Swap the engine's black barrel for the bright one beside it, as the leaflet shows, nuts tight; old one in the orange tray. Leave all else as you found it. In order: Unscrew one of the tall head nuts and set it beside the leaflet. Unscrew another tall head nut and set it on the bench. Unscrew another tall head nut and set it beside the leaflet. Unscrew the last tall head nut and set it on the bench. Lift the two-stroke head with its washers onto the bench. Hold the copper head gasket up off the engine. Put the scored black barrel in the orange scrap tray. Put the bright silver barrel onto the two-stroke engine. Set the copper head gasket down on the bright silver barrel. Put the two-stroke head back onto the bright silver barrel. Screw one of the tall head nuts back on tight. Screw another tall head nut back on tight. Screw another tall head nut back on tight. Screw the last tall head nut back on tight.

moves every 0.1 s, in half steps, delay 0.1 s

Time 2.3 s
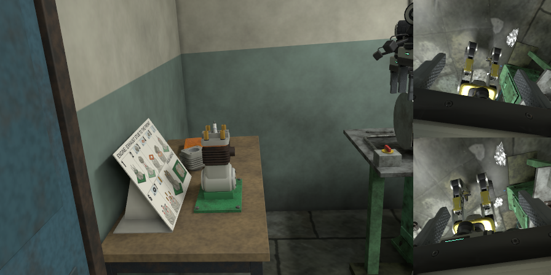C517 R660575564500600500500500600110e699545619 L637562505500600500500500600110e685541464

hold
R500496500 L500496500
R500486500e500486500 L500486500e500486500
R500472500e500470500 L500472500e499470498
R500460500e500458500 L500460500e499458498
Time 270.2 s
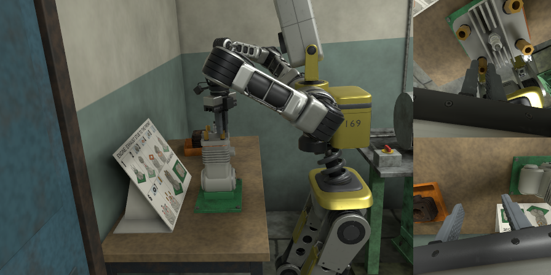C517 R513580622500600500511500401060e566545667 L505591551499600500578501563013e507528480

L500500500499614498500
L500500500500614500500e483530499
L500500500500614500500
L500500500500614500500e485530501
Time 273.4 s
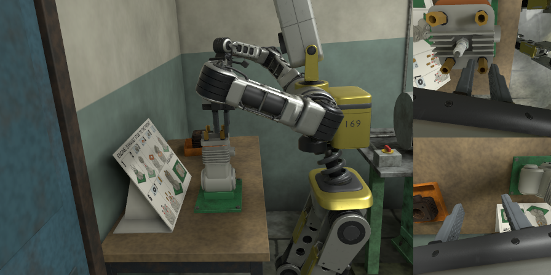C517 R513580622500600500511500401060e566545667 L505591551499600499597500476023e502538479

L500500500500386500500
L500498500500384500500e519468500
L502500499500386500500
L500500500500386500500e520466504
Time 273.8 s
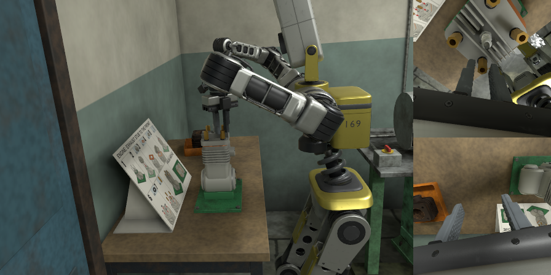C517 R513580622500600500511500401060e566545667 L505591551500600499583500556023e505531480

L500500500500386500500
L500498500501386502500e525464504
L502500499501386502500
L500500500500386500500e528464509
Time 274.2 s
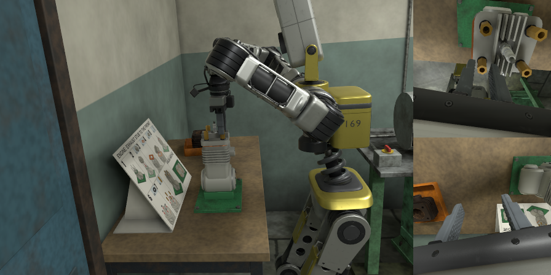C517 R513580622500600500511500401060e566545667 L505591551499600499514501599023e510524481

L500500500500386500500
L501498502500386500500
L500500500500396500500e532468513
L498500501500412500500
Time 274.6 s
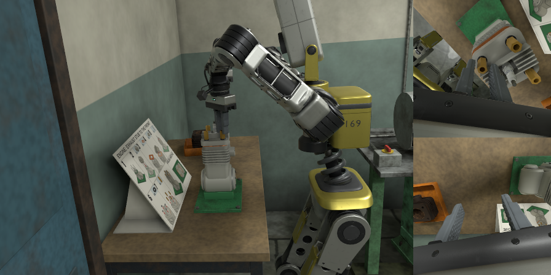C517 R513580622500600500511500401060e566545667 L505591551500600499436501577023e516517483

L500500500501440502500
L500500500500472500500
hold
L500500500
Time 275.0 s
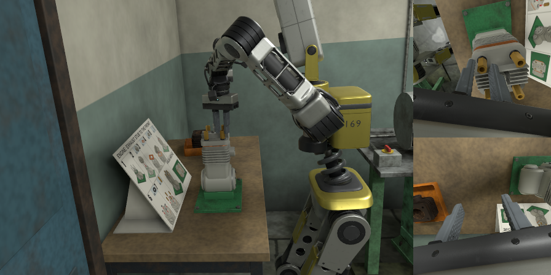C517 R513580622500600500511500401060e566545667 L505591551500600499413500549023e520513485

hold
L500500500501500502477
L500500500
L500500500500500500500
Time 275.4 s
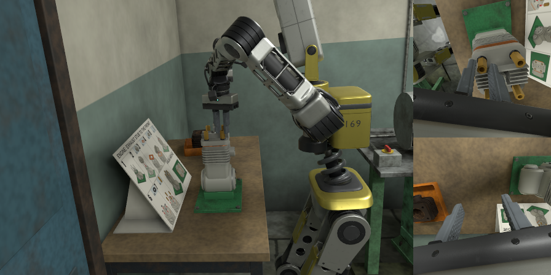C517 R513580622500600500511500401060e566545667 L505591551500600500413500549014e520513485

hold
L500500500500520500500
L500500500500554500500
L500500500500580500500e477522487
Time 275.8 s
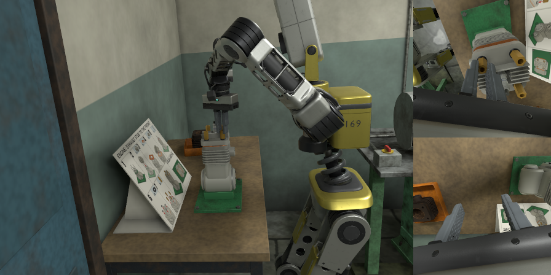C517 R513580622500600500511500401060e566545667 L505591551500600500419500558013e520513485

L500500500500594500500
L500500500500598500500e473530488
L500500500499600498500
L500500500499600498500e475530489
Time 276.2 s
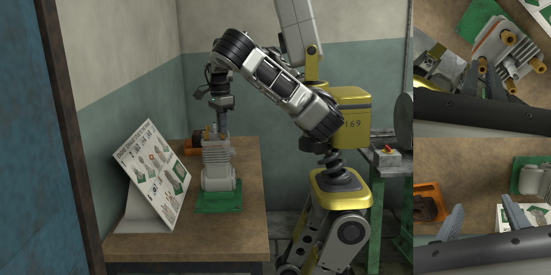C517 R513580622500600500511500401060e566545667 L505591551499600500474500597013e514519482

L500500500499600498500
L498500501500600500500
L498500501500600500500e479528494
L498500501500600500500
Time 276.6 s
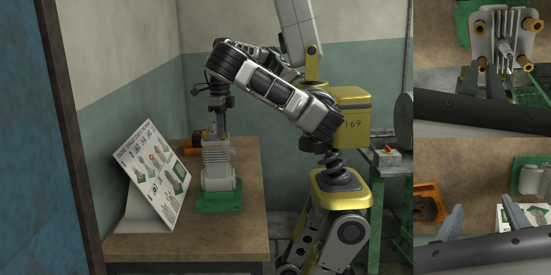C517 R513580622500600500511500401060e566545667 L505591551500600499546501589013e509526480

L498500501500600500500
L498500501500600500500e484528497
L500500500500600500500
L500500500499600498500e487524500
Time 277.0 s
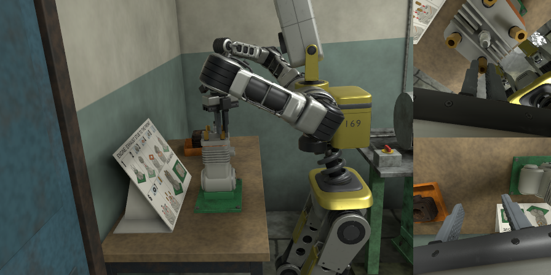C517 R513580622500600500511500401060e566545667 L505591551499600500594501535013e505532479

L500500500499600498500
L500500500500598500500
L500500500500592500500e490522501
L500500500500582500500
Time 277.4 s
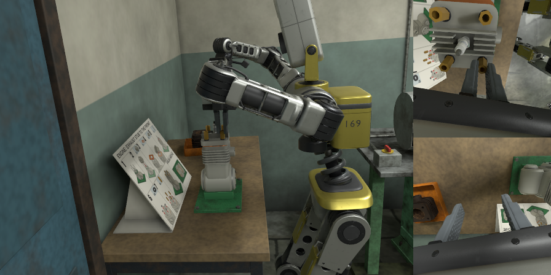C517 R513580622500600500511500401060e566545667 L505591551500600500594500465013e502538479

L500500500500572500500
L500500500500562500500
L500500500500554500500
L500500500500548500500e498506501
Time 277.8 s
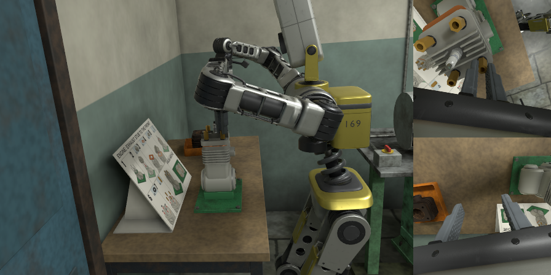C517 R513580622500600500511500401060e566545667 L505591551500600500565500424013e500542479

L500500500500542500500
L500500500500532500500
hold
hold
